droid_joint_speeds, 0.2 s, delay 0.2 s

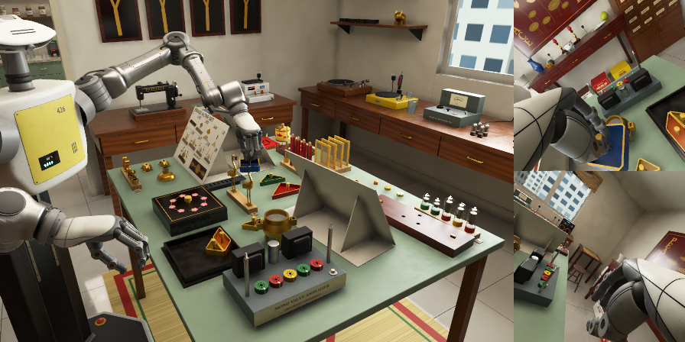R joints 23 96 -41 130 25 -20 66, 575 -347 311, 38 18 -91, 82 38 42, 27, tips 15 29 134, 25 72 136, 6 72 135, -11 73 131. L joints 98 85 -110 120 84 -25 20, 620 296 288, 5 -3 -100, -78 63 -5, 5, tips 17 -40 134, 25 -58 136, 7 -64 135, -11 -56 131. Torso joints 800. Base. Camera 993 -872 784, -26 87 -41, 96 27 -2

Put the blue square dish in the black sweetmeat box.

[0.00, 0.00, 0.00, 0.00, 0.00, 0.00, 0.00, 0.74, 0.000, 0.000, 0.000, 0.000, 0.000, 0.000, 0.000, 0.000, 0.000, 0.000, 0.000, 0.000, -0.50, -0.31, 0.26, 0.12, -1.04, -0.07, 0.83, 1.00, 0.000, 0.000, 0.000, 0.000, 0.000, 0.000, 0.000, 0.000, 0.000, 0.000, 0.000, 0.000, 0.000, 0.000, 0.000, 0.00]
